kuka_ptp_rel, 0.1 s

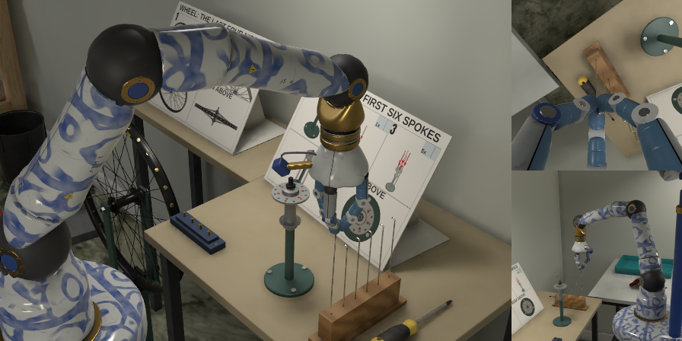R joints 61 27 46 94 -21 67 -36, 475 -212 1079, 1 -1 -100, 90 44 1, 0, tips 0 -7 146, 8 4 147, -7 4 147. Torso joints 574. Base. Camera -248 -855 1778, 55 64 -53, 75 -66 -1

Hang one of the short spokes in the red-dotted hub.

PTP_REL {A1 -0.44, A2 -1.32, A3 0.34, A4 -2.22, A5 1.06, A6 2.84, A7 2.55}
GRIP(0.0)
